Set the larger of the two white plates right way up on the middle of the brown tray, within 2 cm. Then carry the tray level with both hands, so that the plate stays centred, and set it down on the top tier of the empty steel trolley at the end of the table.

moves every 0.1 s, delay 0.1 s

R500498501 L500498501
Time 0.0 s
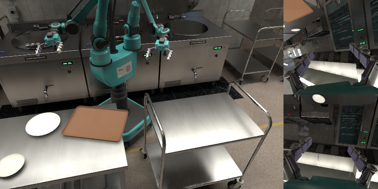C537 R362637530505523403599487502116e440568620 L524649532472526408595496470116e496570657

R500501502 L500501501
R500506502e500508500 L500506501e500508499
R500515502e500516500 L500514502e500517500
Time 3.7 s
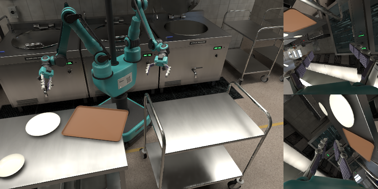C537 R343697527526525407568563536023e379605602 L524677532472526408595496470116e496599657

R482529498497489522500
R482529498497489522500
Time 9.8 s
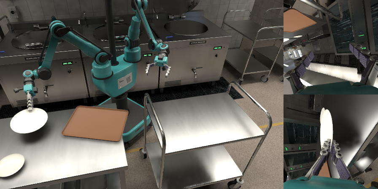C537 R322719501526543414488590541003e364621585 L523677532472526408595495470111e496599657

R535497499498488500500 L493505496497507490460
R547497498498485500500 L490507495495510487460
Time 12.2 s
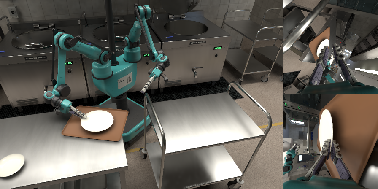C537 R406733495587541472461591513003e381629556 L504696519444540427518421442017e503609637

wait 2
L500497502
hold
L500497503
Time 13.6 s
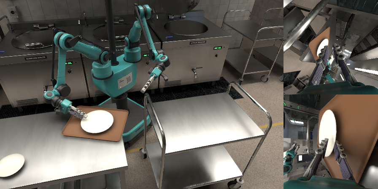C537 R406732495586542472460591513022e381628556 L504695519444540427518421442017e502609637

R494497503 L497501500499503497500
R487495505 L495504498498505493500
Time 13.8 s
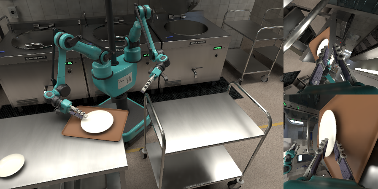C537 R406732495586542472460591513022e381628556 L504696519444540428518421442017e502609637

R481493507 L492506496496508489500
R477492507500500502495 L490509494495511485500
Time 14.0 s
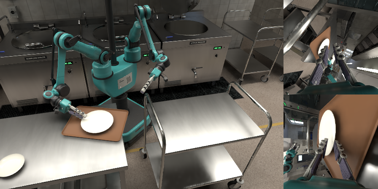C537 R404732496586542472460591513022e380628557 L503697519444542429513419442017e502609637

R476491505499501505500 L488510493494512483500
R477491503498501509500 L488512492494513481500
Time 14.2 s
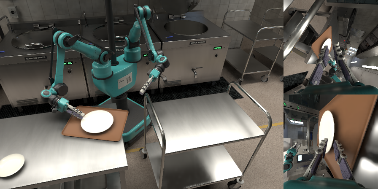C537 R400731497586543472459590513021e379627559 L501698518443544431503417444017e502610635

R480492500497502512500 L487512492494514481500
R484493497497503514500 L487512492494514481500
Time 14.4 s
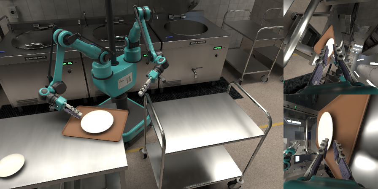C537 R396730497583547471454588512017e379625561 L499700516443548433490415448017e502610634

R485493495496504515500 L487512492494514481500
R486493495496504516500 L487512491493514480500
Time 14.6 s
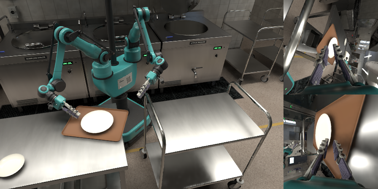C537 R394729497579553469448585512017e380622563 L497703515443552436477415452017e501611632

R486493495496504516500 L487512491493514480500
R487493496496503516500 L487512491493514480500
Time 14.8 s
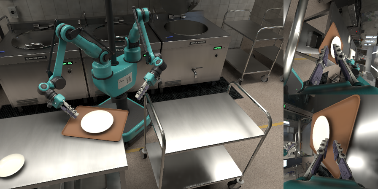C537 R391728496573559466441580511017e383618566 L495705513444556439464417457017e500612631

R487493495496503516500 L486512492494514481500
R487493495496504517500 L487512492494514481500
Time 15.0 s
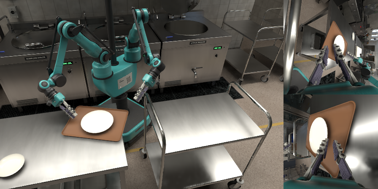C537 R389727495567564464434575511017e385615569 L493707511445559441452420464017e499613629

R486493495496504517500 L487512492494514481500
R486493496496504516500 L487512491493514480500
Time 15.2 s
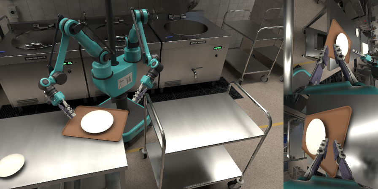C537 R387727494560570461428568511017e388612571 L490709510447563443442424471017e498613628

R486493496496504516500 L487512491493514480500
R486493495496504516500 L487512491493514480500
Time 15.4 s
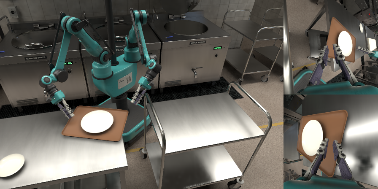C537 R385726493553574459422562511017e391609574 L488712508450566445432430479017e496614627

R486493495496504516500 L487513491494513481500
R487494495496503516500 L487514491494513481500
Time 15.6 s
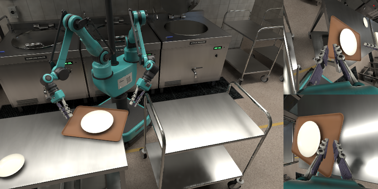C537 R383725492546578456417555512017e394607576 L486714507453570446423438487017e495615625

R488496495496503516500 L487516490494513481500
R490499494497503515500 L487518489494513482500
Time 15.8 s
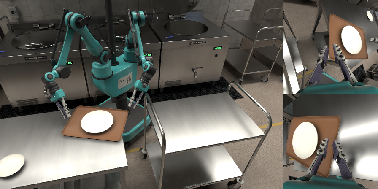C537 R380724491538580454413548512017e396605578 L484717505456573447416446495017e493616624

R493502494497503513500 L487521488494512483500
R496504494497503510500 L488522487495511485500
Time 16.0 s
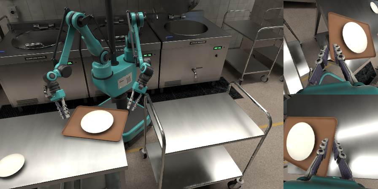C537 R379725490530582452409541513017e398604580 L482720503460575447411454503017e492617622

R498506496498502508500 L490521488496509488500
R500505497 L493517492497506492500
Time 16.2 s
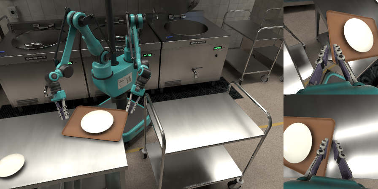C537 R378726489525583451408536513017e399604580 L480724501463577448408462510017e490619620

R500502499499501503500 L495510496
L498504499499501498500
